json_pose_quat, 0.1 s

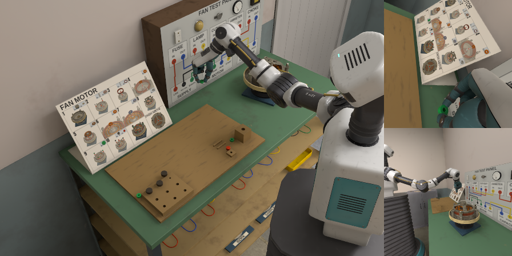R 572 -507 190, 5 3 -100, 87 49 6, 4, tips 15 33 124, 16 59 125, 7 45 63, -10 42 56, -22 42 51. Base. Camera 113 705 1098, 29 -68 -67, -93 -36 -4
{"arm": {"position": [0.572, -0.507, 0.190], "rotation": [0.012, 0.504, 0.863, 0.026], "gripper": 0.004, "thumb": [0.015, 0.033, 0.124], "index": [0.016, 0.059, 0.125], "middle": [0.007, 0.045, 0.063], "ring": [-0.010, 0.042, 0.056], "little": [-0.022, 0.042, 0.051]}, "base": [0.000, 0.000, 0.000]}

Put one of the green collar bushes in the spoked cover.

{"arm": {"position": [0.573, -0.507, 0.190], "gripper": 0.000, "thumb": [0.016, 0.047, 0.120], "index": [0.018, 0.046, 0.121], "ring": [-0.011, 0.042, 0.056], "little": [-0.021, 0.041, 0.051]}, "base": [-0.003, -0.045, -0.058]}
